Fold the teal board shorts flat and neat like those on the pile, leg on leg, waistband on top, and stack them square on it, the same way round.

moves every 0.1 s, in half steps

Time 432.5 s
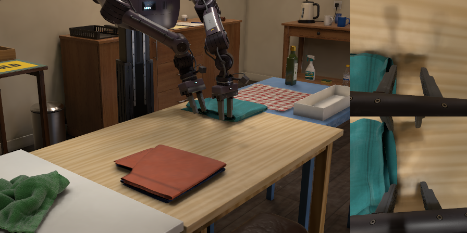C518 R521643702531590468434496425042e439540702 L545643681504600492434496425043e530546757

hold
hold
hold
hold
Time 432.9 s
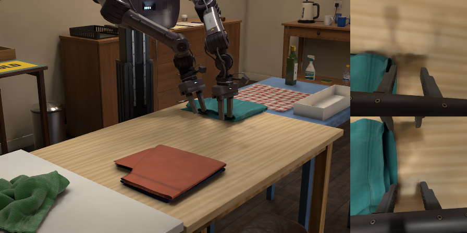C518 R521643702531590468434496425042e439540702 L545643681504600492434496425043e530546757

Re483528501
R500498503e467554504
Re461566510
Re463566516
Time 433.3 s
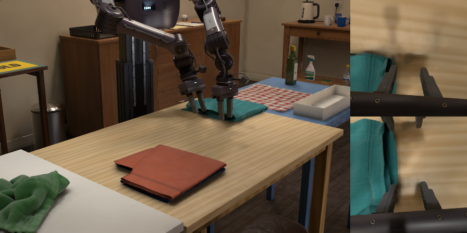C518 R521643702531590468434496425042e433549703 L545643681504600492434496425043e530546757

Re467564520
Re471562525
Re474562528
Re478558532
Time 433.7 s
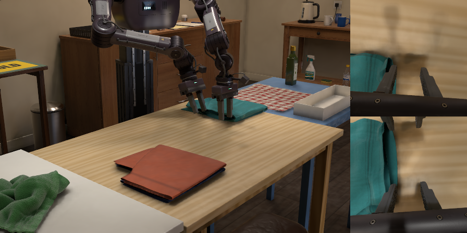C518 R521643702531590468434496425042e426563708 L545643681504600492434496425043e530546757

R501498502e480556535
Re481554540
Re484554543
Re487550543
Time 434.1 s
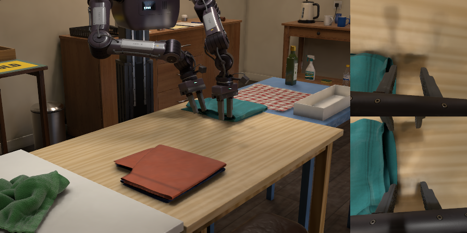C518 R521643702530590468434496425042e422575717 L545643681504600492434496425043e530546757

Re489546546
Re491542547
Re493540548
Re495536546
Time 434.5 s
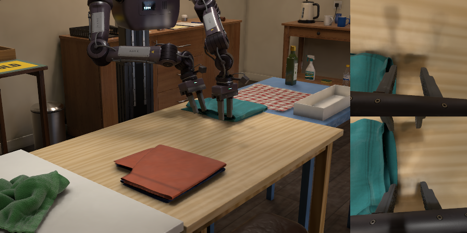C518 R521643702531590468434496425042e419585728 L545643681504600492434496425043e530546757

Re496532548
R501494502497500500522e499522535 L498494507497500500522e506502500
R498486501 L498488510e525496505
R500480500496500501500 L500480513497500503500e547494509
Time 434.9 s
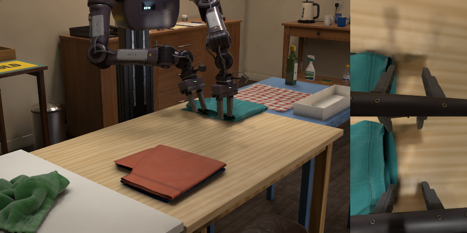C518 R521641702530589467434495425055e418591736 L544641682504599490434495425056e533545758

R501476502494500502500 L499472508494500502500
R501468504493500504500 L499466508493500501500
R500462503493500504500 L499462508491500502500
R497466503490500503500 L500464506490500503500
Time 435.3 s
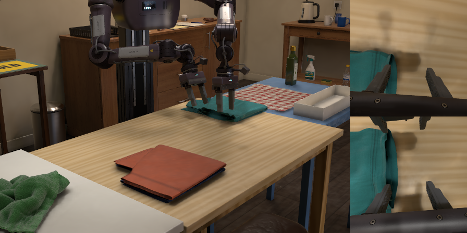C518 R521634702528588463434489426064e419591736 L545634682502599484434490426065e548542763

R498472504488500505500 L497472503488498505500
R498480501487500506500 L496480501487498506500
R498486501484498506500 L499486498484500506500
R497490503481498506500 L499488498482500507500
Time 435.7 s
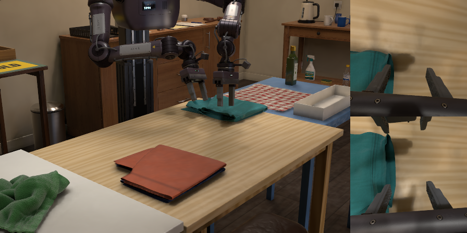C518 R521630703525585453435478427064e420588732 L545630682499596474435479427065e559541769

R498488504481498506500 L499488498482498507500
R497488505482498507500 L500488497482498507500
R495488507482498507500 L502488496481500508500
R495490507481498506500 L503488495481500508500
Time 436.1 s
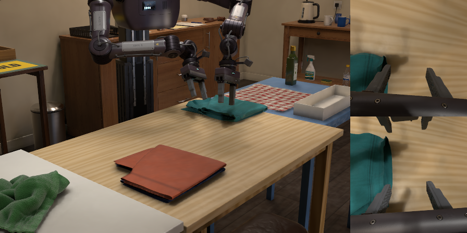C518 R520628703522578442438465430064e421583725 L545628680494592460438465430065e567543777

R495490507481498506500 L505490496482498507500
R495490507481498506500 L506490495481498508500e522504526
R494492508481498506500 L508490494481500508500e521506527
R494492508481498506500 L508490494482500507500
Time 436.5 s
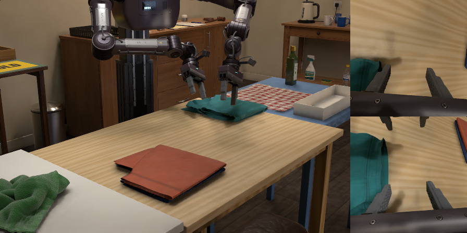C518 R519627704520571432440454434064e424577719 L547626679489586449440454435065e573544784

R495492510482498507500 L506492495482498507500
R495492510482498507500 L506494495482498507500
R493494511484498506500 L508494494484500506500
R495494510485500505500 L508494494487500506500
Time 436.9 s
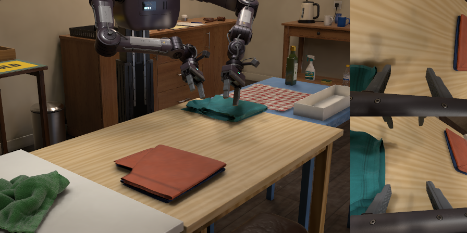C518 R519625707517561423444442441064e428573716 L549625677485577438444442441065e576547790

R495496510485500505500 L506494495487498506500
R494496508487498503500 L507496496487498506500
R494494508490498503500 L507496496488500505500
R494496508490500503500 L505496496490500503500
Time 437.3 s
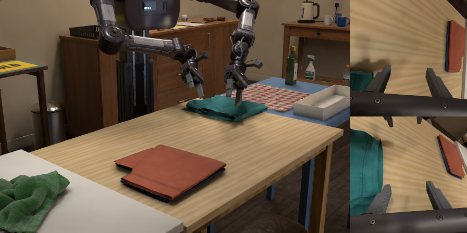C518 R518624708516554418446435446064e432571715 L551624676482571431447435446065e577549793

R495498507491500502500 L503496497493500501500
R497498503
hold
hold
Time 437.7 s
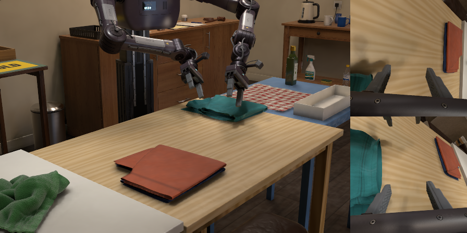C518 R518624709516552416447433448064e434570715 L551624675482569430447433448065e578550794

hold
hold
hold
L498498501
R496500501
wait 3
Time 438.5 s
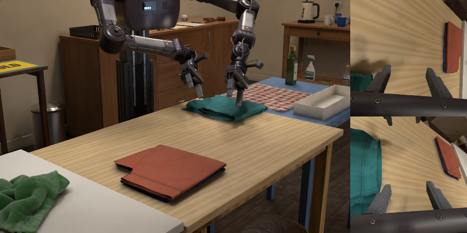C518 R517624709516552416447433448064e433570715 L551624675482569430447433448065e578550794

B499502500
B494510502
B486522504
L502496509498500501500 B478533507
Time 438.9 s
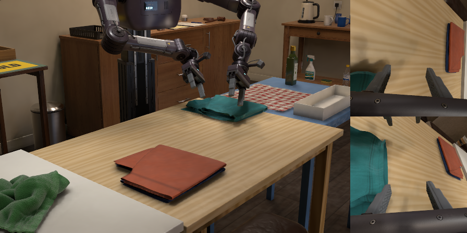C518 R519625712517553417447434447064e436570719 L554624679483569430447434447065e580550800

R505494512498500501500 B473542509
B469548510
B467550510
B468550510
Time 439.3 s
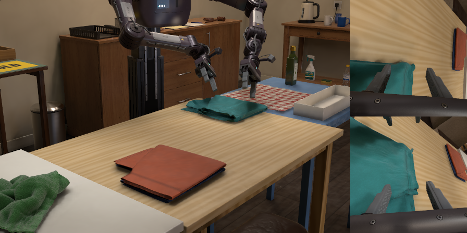C518 R536624741519552417449433446064e450570740 L572624709485569429449433446065e592550825

B471546509
R497500497 B475539508
B480530506
B487520504
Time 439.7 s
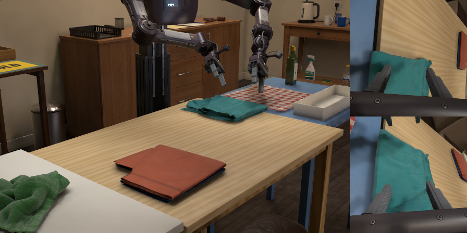C518 R547624759521552417450433445064e462570759 L583624729486568428450433445065e601550847

B494509502
hold
hold
hold
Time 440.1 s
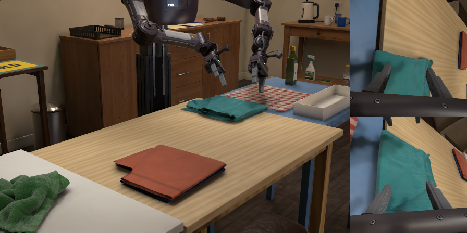C518 R547625759521552417450433445064e463570761 L583624729486569429450433445065e602550849

hold
hold
hold
hold
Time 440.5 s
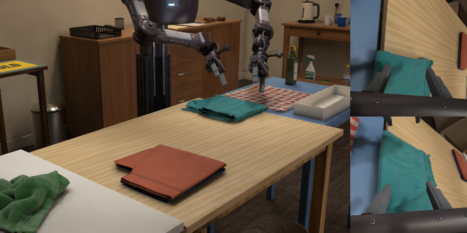C518 R548624760521552417450433445064e463570761 L584624730487569428451433445065e602550850

hold
R500502503498500501500 L500502503498500501500
R502504509497500503500 L502504509497500503500
R506506513497500503500 L505508512497500503500
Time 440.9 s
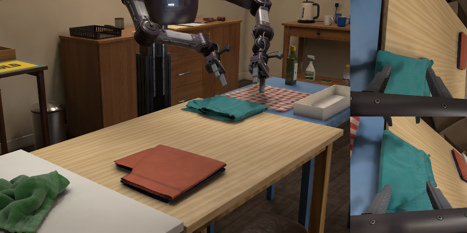C518 R548625761520551417451432446064e465571762 L584625730486568428451432446065e602551851

R506508513497500503500 L506508510497500503500
R506510513495500504500 L505510509495500504500
R505512512495500504500 L503512510495500504500
R505512512495500504500 L503514510495500504500
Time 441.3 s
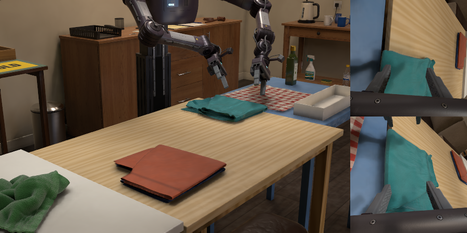C518 R550628764519549415453429448064e469572764 L585628732484565426453429448065e603553854

R503512510494500505500 L505512509494500505500
R503514510494500505500 L502514509494498505500
R503516510494498505500 L502516509493498504500
R502518509494498505500 L501518507493500504500
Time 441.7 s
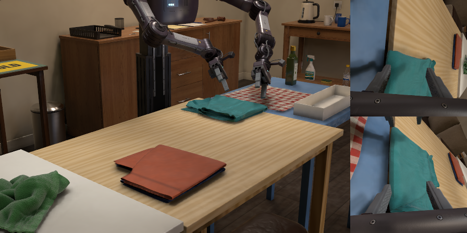C518 R551631766517546413457424451064e473573767 L587632734482561422456424451065e602556856

R500518506494500505500 L500520506494500505500
R498520504494500505500 L497520503494500505500
R496520501494500505500 L496518501494500505500
R494522500494500505500 L496520498494500505500
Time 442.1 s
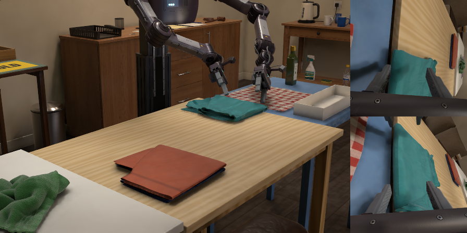C518 R551636767515542411460420455064e476573770 L587636734479556420460420455065e601559857

R494524500494500505500 L496522498494500505500
R494524500495500507500 L494522500494500505500
R493520498495500504500 L494520500494500505500
R492516497497500503500 L493518498495500504500
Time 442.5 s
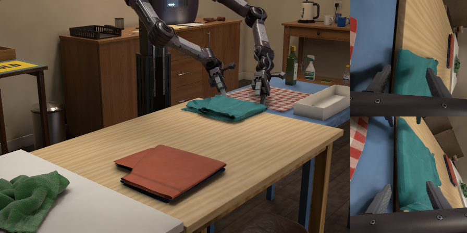C518 R550641766514539409463417459064e479574773 L586642734477552418463417458065e598564856

R492514491497500503500 L492514494497500503500
R491512487 L491512489
R491508484 L488510486
R490506482 L489506483e485502473
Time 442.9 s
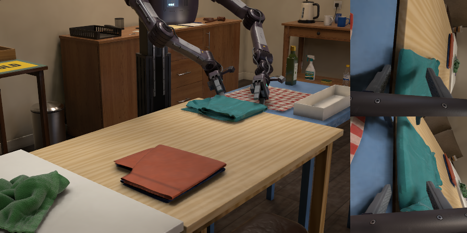C518 R549644763514538409464416459064e479574773 L585644731477551417464416459065e595566853

R491504484 L490502485e488500473
R493502485 L491500487
R494500487 L491500489
R492498488 L492500491
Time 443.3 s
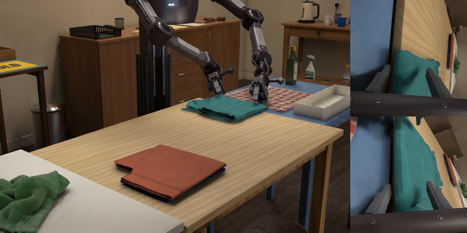C518 R548644760514538409464416459064e478573771 L583645728477551417464416459064e593567850

R494498490 L492498491
L492498494
R497500497
hold
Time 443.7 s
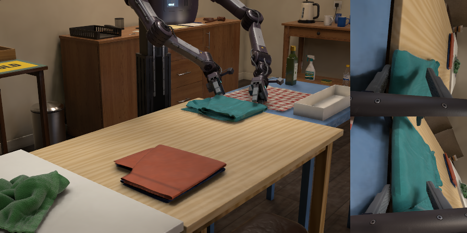C518 R548645758514538409464416459064e477573771 L582645727477551417464416459065e592567848

hold
hold
R497492500 L498492501
R497486500 L498486501
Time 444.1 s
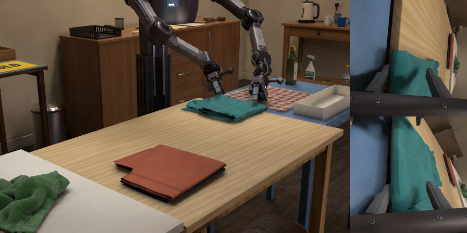C518 R547644758513538409464416459064e477573770 L583644727477551417464416459065e592567848

R497482500 L497482500
R497482503 L494480500
R497484500 L496482501
R496486498 L497486500
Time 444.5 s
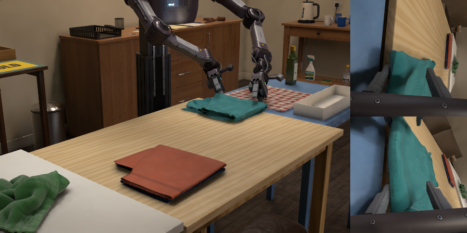C518 R547640758514538409464416459064e476572769 L582641727477551417464416459065e594565850

L497492500
hold
R498498501
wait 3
R498498501500500500493 L498496501500500500493
hold
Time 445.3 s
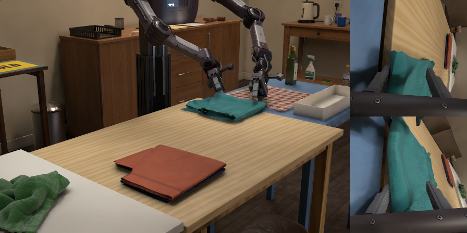C518 R547640758513538409464416459064e475572768 L582640727477551417464416459065e594565850

hold
L496498501
hold
R496500501502500499493
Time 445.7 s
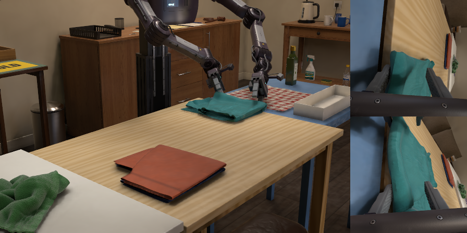C518 R547640758513539409464416459051e475572768 L582640727477551417464416459065e594565850

hold
R497498500500500500493 L498498501500500500493
hold
R498498501500500500493 L497498500500500500493
